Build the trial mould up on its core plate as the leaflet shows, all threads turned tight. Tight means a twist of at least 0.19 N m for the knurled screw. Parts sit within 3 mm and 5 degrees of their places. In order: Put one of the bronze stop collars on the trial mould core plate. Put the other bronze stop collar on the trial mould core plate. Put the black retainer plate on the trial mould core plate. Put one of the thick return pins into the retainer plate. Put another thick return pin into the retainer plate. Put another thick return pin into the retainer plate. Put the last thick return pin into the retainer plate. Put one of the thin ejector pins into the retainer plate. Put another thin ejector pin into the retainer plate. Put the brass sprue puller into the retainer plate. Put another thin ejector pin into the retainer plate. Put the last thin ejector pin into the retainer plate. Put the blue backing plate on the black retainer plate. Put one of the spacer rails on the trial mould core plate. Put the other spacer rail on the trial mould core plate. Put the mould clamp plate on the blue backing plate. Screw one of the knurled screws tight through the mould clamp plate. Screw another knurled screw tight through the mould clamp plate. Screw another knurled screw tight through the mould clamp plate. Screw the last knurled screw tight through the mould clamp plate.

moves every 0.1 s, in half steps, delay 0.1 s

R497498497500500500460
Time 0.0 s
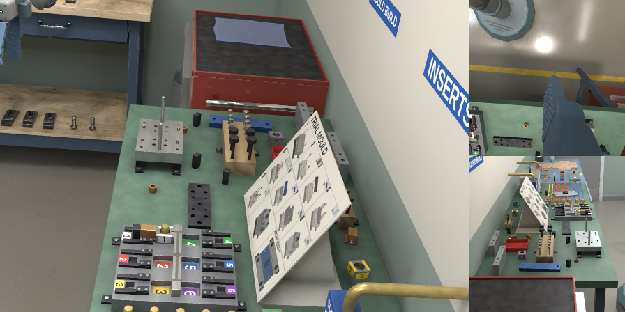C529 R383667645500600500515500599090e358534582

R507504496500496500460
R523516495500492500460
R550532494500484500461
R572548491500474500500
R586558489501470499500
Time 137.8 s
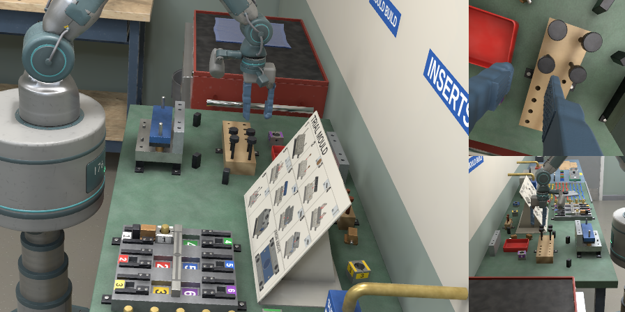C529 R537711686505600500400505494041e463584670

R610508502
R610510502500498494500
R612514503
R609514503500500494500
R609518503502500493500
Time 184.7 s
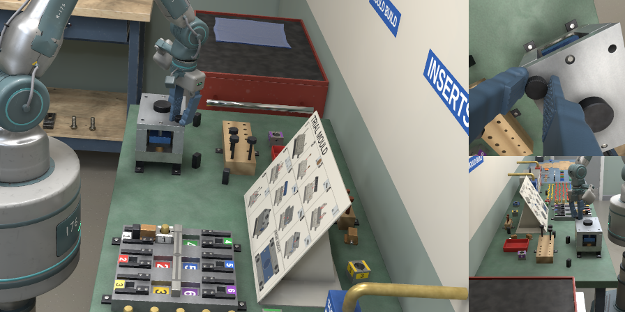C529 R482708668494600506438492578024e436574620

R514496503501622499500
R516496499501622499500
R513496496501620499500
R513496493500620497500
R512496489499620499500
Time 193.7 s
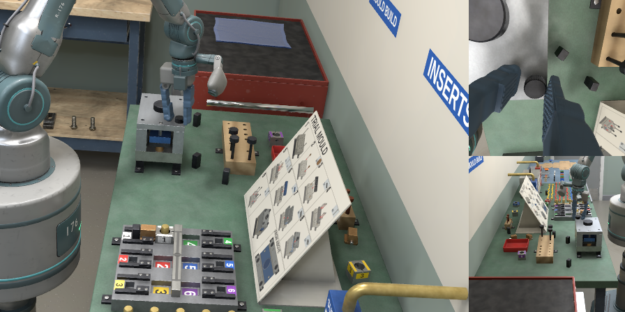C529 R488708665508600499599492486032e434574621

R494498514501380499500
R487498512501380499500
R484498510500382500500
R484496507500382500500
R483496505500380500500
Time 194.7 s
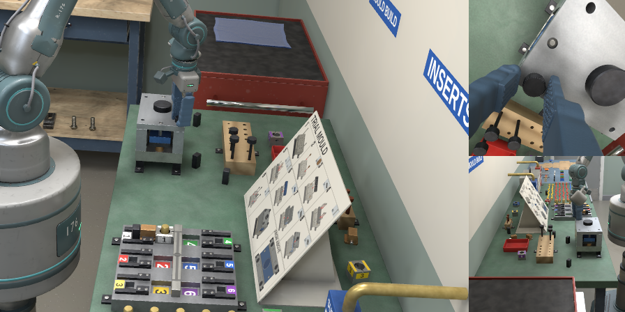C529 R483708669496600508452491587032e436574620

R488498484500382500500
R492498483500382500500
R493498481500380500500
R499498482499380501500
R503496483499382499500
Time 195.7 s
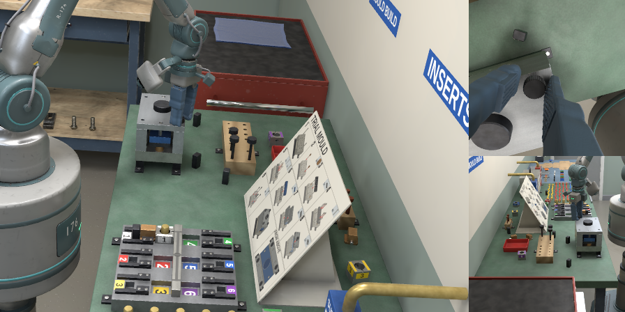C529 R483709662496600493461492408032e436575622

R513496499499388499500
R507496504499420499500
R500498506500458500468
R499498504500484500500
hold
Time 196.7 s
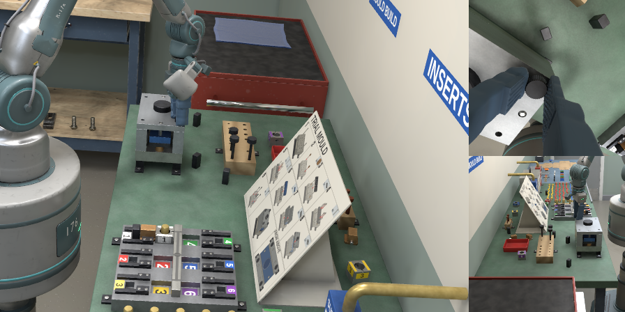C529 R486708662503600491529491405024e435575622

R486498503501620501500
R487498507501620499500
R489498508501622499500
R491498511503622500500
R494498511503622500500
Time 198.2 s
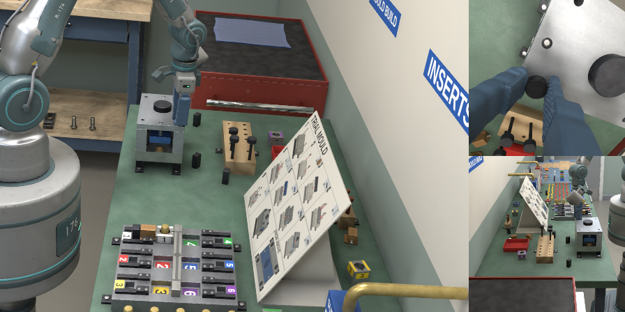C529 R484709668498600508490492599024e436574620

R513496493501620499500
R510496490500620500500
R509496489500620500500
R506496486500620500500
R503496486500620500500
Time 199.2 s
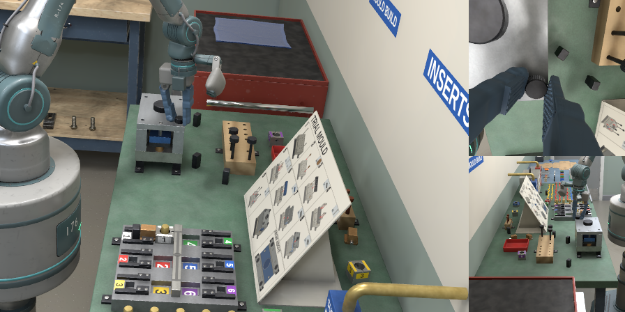C529 R488709664509600498596491473024e434574621

hold
R499496499500500500500
hold
R499496499500500500510
R499496499500500500508
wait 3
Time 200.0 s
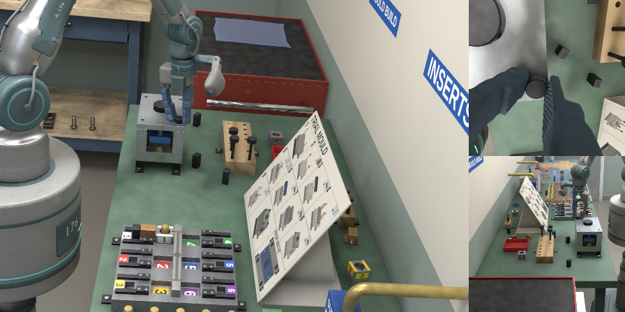C529 R488709664508600497596491472024e434574621

hold
hold
R497498497
R497498497500492500500
R501498504500450500500
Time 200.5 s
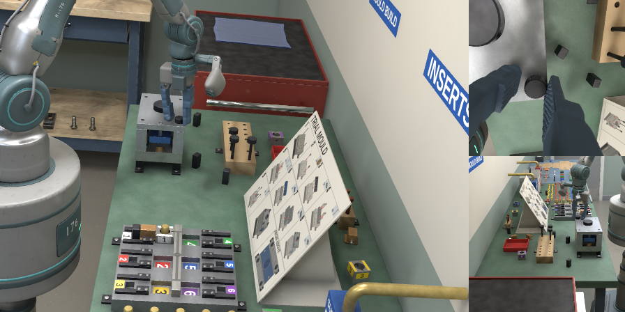C529 R488708664508600497596491472032e434574621

R504498510500406500500
R501498513501386499500
R494498514501380499500
R487496512500380500500
R483496511500380500500
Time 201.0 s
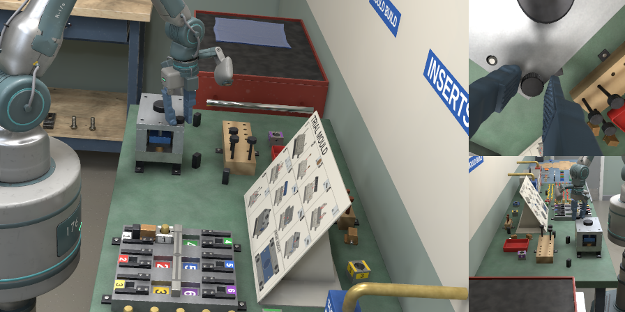C529 R488709668507600505581491558032e435574621

R483498508500380500500
R483498503500380500500
R483498500501380501500
R482496495501380501500
R482496493500380500500
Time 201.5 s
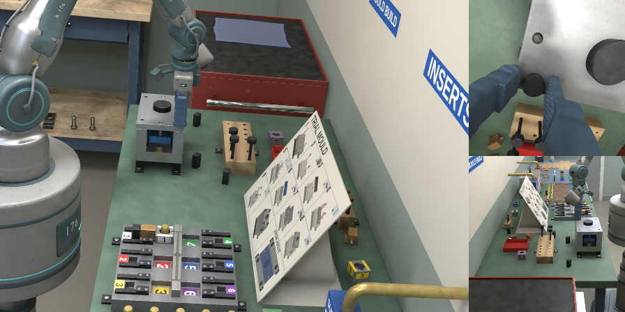C529 R484709669498600508472492596032e435574620

R483496491500382500500
R486498488500382500500
R488498484501380501500
R490498481500380500500
R496498482500380500500
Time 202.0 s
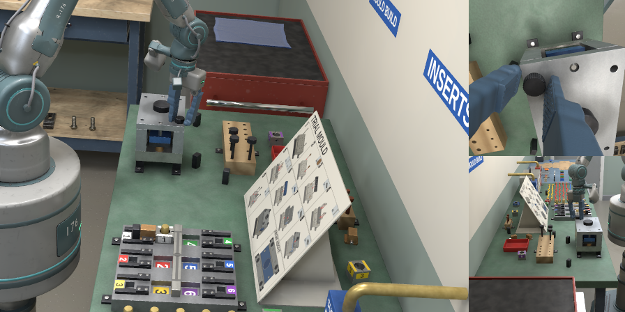C529 R481708666492600503404491527032e436575621

R499498482499380501500
R505498482497382500500
R507496485499382499500
R507496487500388500500
R507498493500420500500
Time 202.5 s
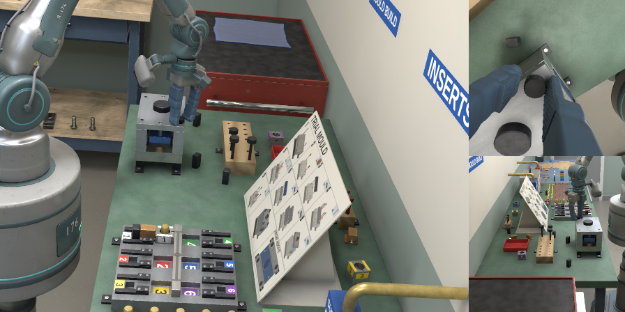C529 R482708662494600494433491426032e436575622

R506498500500458500468
R503498503500484500500
hold
hold
hold
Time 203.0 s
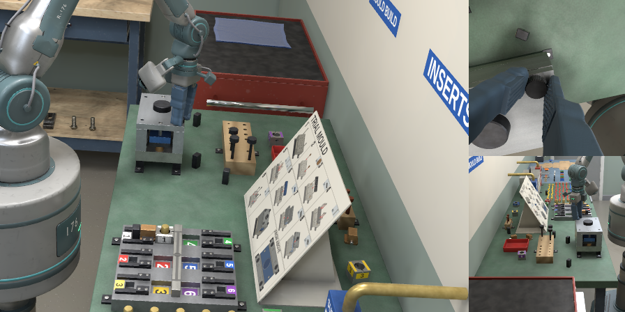C529 R483709662496600492458491410023e436575622

hold
R499496501501510499500
R494496503501550499500
R490496507501594499500
R490496510501616499500
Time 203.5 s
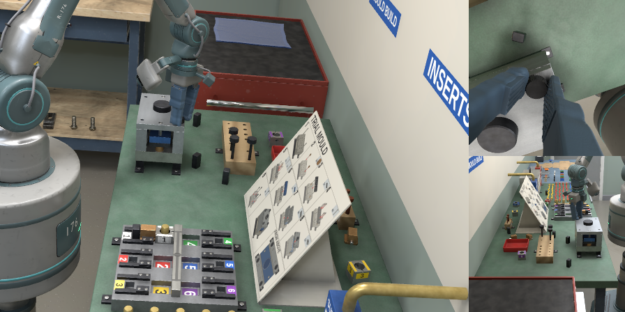C529 R482709663493600494429491430023e437575622

R493496513500620500500
R496496513500622500500
R500496514501622499500
R503496514501620499500
R505496514501620499500
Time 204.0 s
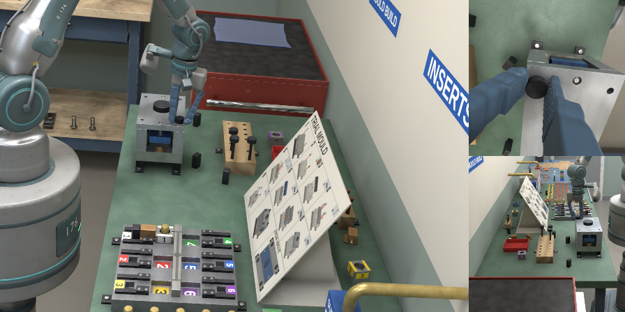C529 R481709666491600502406491532023e437575621

R508496511501620499500
R511496509501622499500
R513496507500622497500
R514496503500620497500
R514496500500620497500
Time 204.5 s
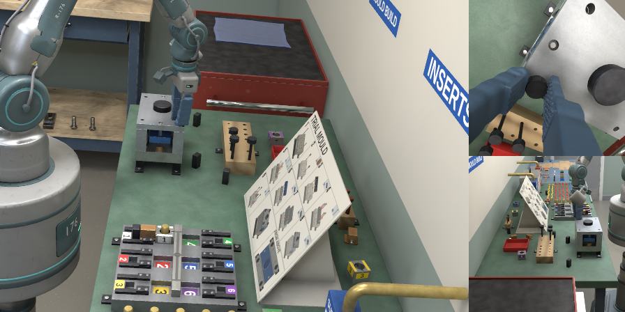C529 R484709668498600508486492599023e436574620

R514496497500620497500
R513496493500620497500
R513496490500620500500
R510496487500622500500
R507496487500622500500
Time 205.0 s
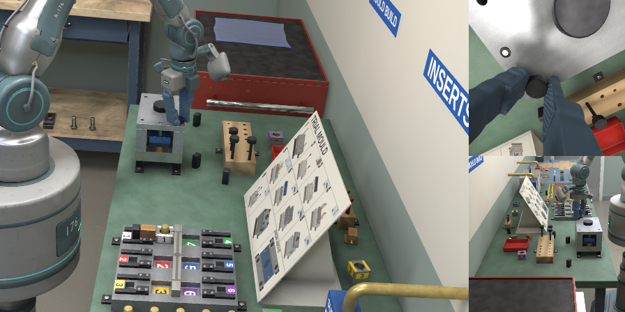C529 R487709667506600505582492557024e434574620

R502498487500622497500
R499498487500614497500
R499498493501580499500
R499498496500542500500
R499498496500520500500
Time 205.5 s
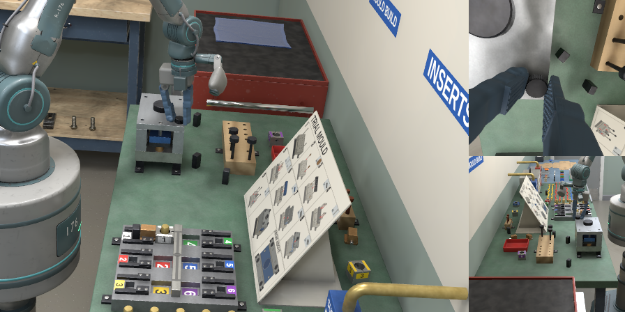C529 R488708665508600499598492482024e434574621

R500498497500512500500
R500498497500510500500
R500498497501508499500
hold
hold
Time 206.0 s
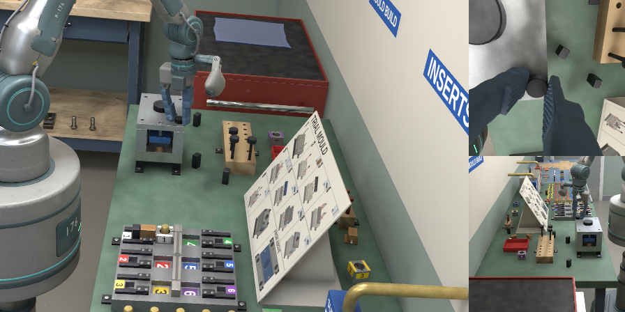C529 R487708664508600498596492472023e434574621

R500498500499502499510
R500498500499502499508
hold
hold
R497496497
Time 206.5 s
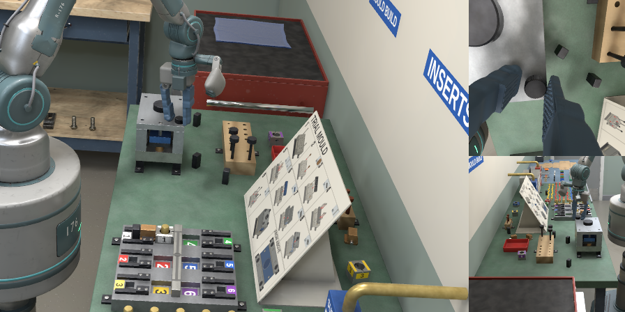C529 R488709665508600497595491471031e434574621

R499496496
R500496497
R500496497
hold
hold
hold
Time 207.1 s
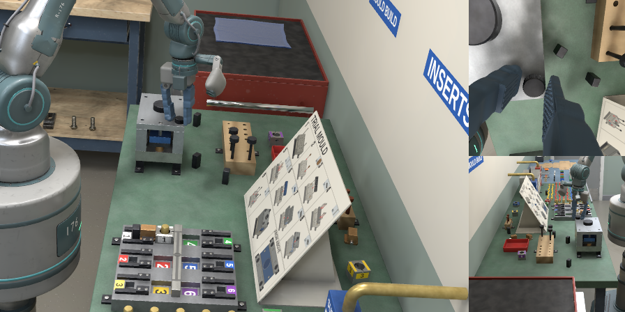C529 R488708664508600497595491471031e434574621

R497480500
R499464499500498500500
R506458500501484501500
R516464502501468501500
R532476505501448501500
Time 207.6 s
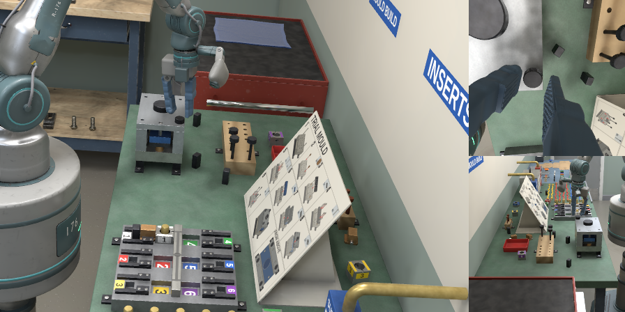C529 R489702664508600498597492479031e432572619

R544486508500432503500
R548496509499422501500
R548500509499420501500
R547502508499418501500
R547504508500418503500
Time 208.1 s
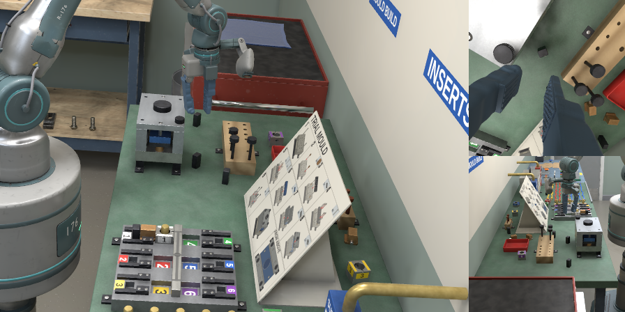C529 R502700667505600502590495544031e438575619

R547508508499420501500
R548510509500420500500
R548510507500420500500
R548510507497420500500
R548512507497420500500
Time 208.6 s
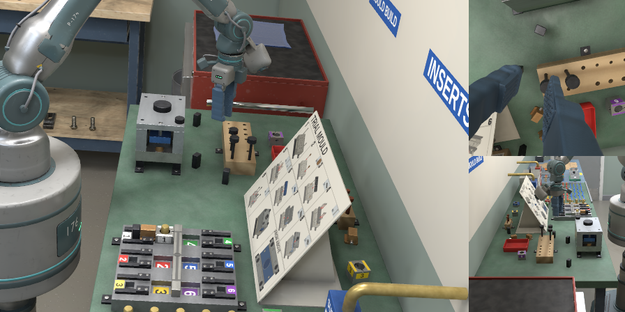C529 R515703669501600503535497594031e449582623

R547516508497418500500
R548520507499420499500
R547522508499424499500
R538526505499434499500
R528530503499448499500
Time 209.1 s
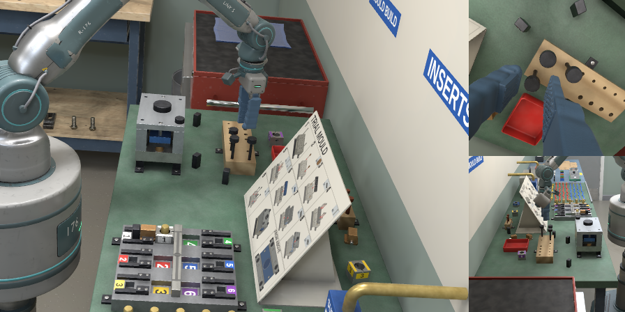C529 R529709672499600500463499593031e459592627

R517524500500470497500
R506514500501488499500
R499504499
hold
hold
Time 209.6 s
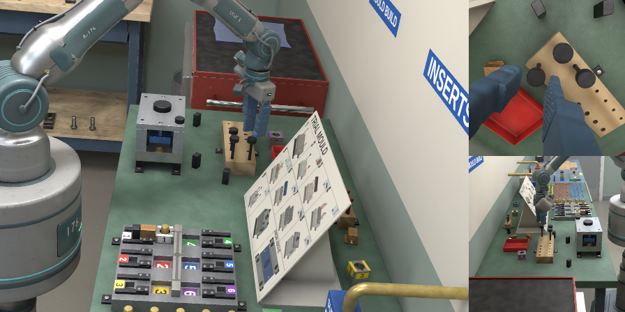C529 R532714672500600500446500584031e464598629

hold
R497512497
R497526497
R499532496
R500524494
R499514496
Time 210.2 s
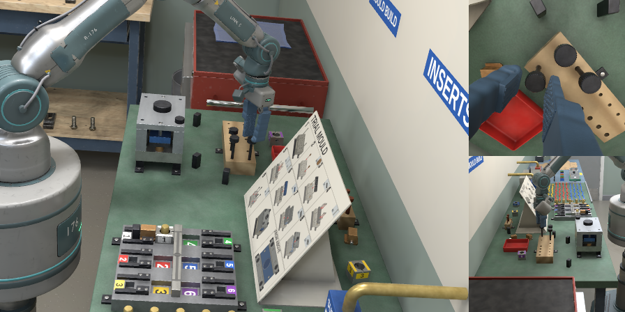C529 R532719672500600500446500584031e465600630

R497506497
hold
R499498499
R499496499499500499469
hold
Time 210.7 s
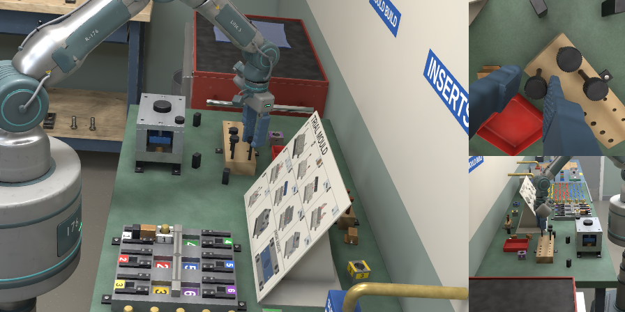C529 R532722672500600500446500584031e466601630

hold
hold
hold
hold
hold
hold
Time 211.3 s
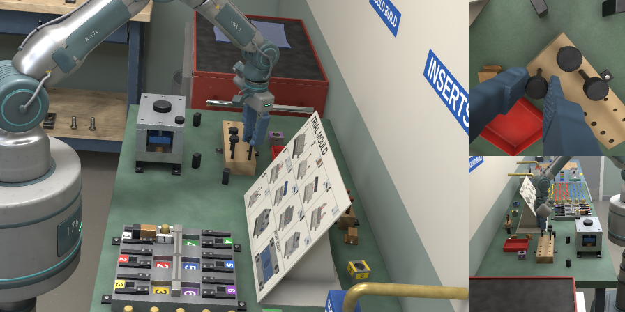C529 R532722672500600499446500584024e466601630

R499480499
R499460499
R496430499500498500500
R489406500500492500500
R476396504500474500500
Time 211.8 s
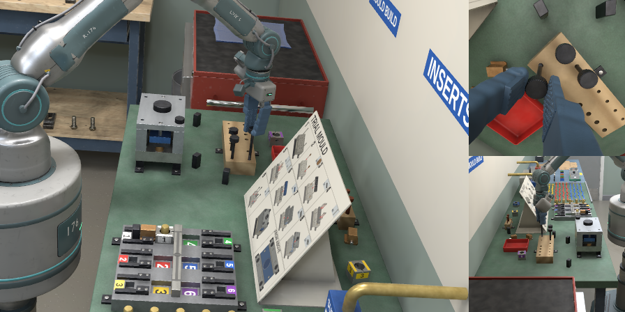C529 R532711672500600500445500583024e463597629

R462400509500454500500
R449416516500436500500
R439434520499424501500
R435452519499420501500
R436462520500418503500
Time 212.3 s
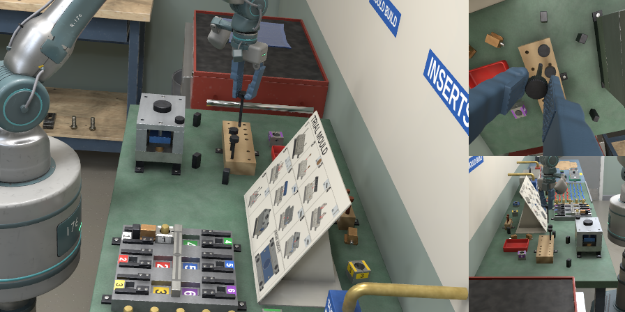C529 R519689677501600500407501536024e448583625

R435470519500418503500
R436476520499418501500
R436480520500418500500
R435484519500418500500
R435488519500418500500
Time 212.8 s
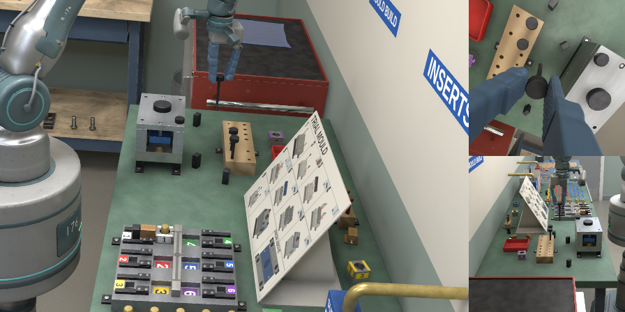C529 R504683682500600500405500468024e440578624

R436490520500420500500
R436490520499420501500
R436492520499418501500
R436492520500418500500
R436494520501418501500
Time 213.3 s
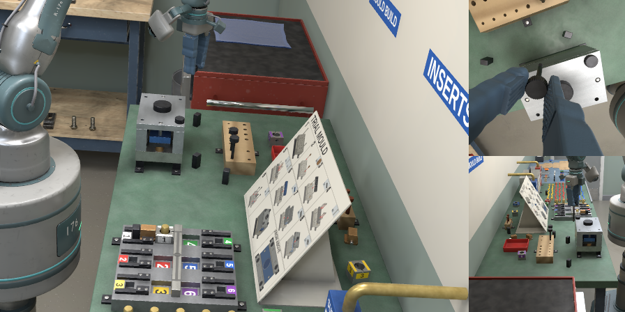C529 R487682688500600499454500411024e431574624

R435494519501418501500
R435498519500418500500
R436500520500420500500
R439504520500422500500
R447510515500432500500
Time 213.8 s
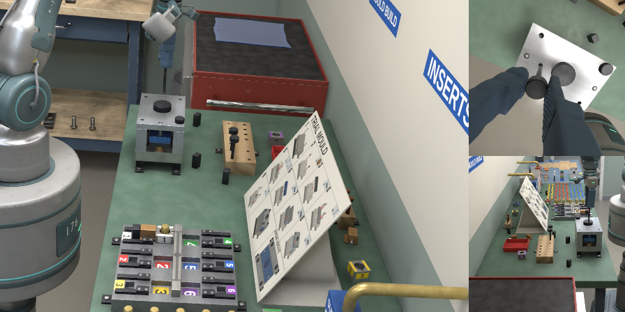C529 R469682694500600500536500407024e422571624

R457514511500446500500
R473514507501468501500
R486512503501486501500
R496504499500496500500
hold
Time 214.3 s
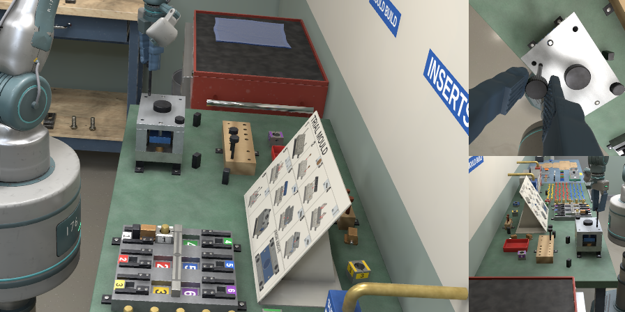C529 R463686696500600500560500420024e420571626

hold
hold
R491498506
R483500511
R483502511
R489504505
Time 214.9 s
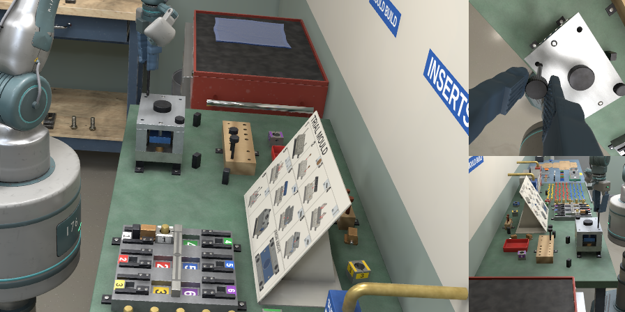C529 R460686698500600500560499420024e420572627

R496508501
R497510500
R499510499
R497506497
R497502497
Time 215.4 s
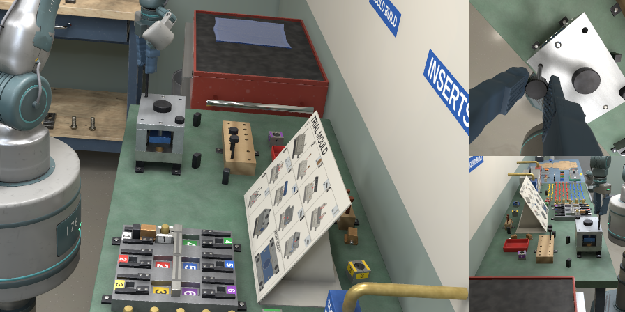C529 R460689699500600500560500420024e420572628

hold
hold
hold
R497514497
R496534499
R497552500
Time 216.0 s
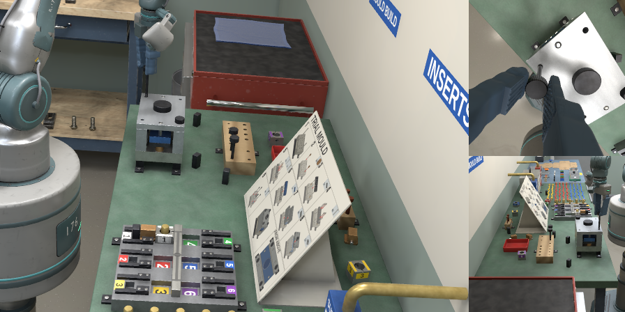C529 R460691699500600500560500420024e421573629

R497558500
R497558497
R497550497
R497534497
R497518497500508500500
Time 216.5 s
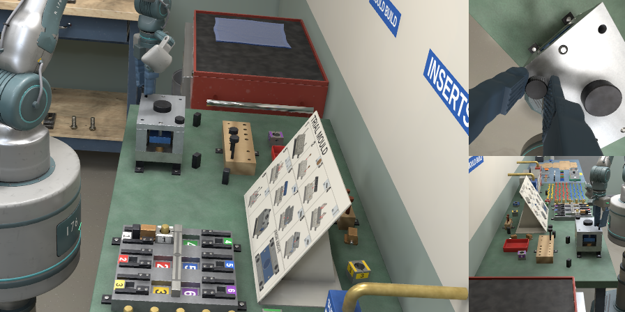C529 R460706699500600500560500420024e425578636

R493504498501550499500
R489502497500594500500
R487502498501614501500
R487502501501620501500
R487502504501620501500
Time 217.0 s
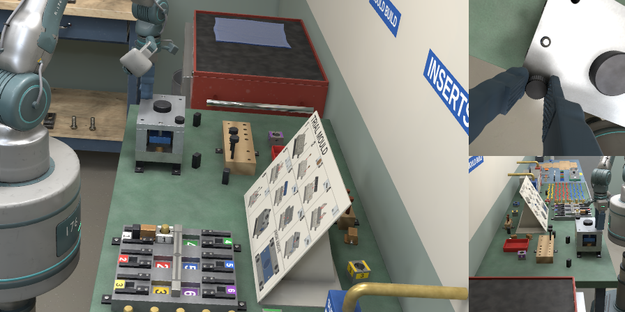C529 R458708698500600500496500400024e424578637

R487502507501620501500
R490502510501620501500
R491502511503620500500
R494502511503620500500
R497502514503620500500
